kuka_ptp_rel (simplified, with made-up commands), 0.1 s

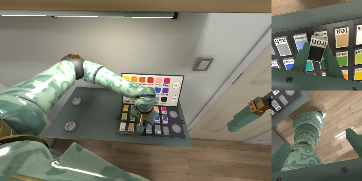R joints 108 49 -72 132 -111 131 -140, 294 -186 346, 0 0 -100, 0 -100 0, 110. L joints 83 31 -104 118 -134 93 59, 345 98 71, -1 0 -100, 5 100 0, 29. Torso joints 427. Base. Head 24 46. Camera 112 33 565, 63 28 -72, 41 -91 0

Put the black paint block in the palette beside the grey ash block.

L: PTP_REL {A1 -0.71, A2 -4.55, A3 1.30, A4 -4.73, A5 -0.04, A6 1.17, A7 3.38}
L: GRIP(1.0)
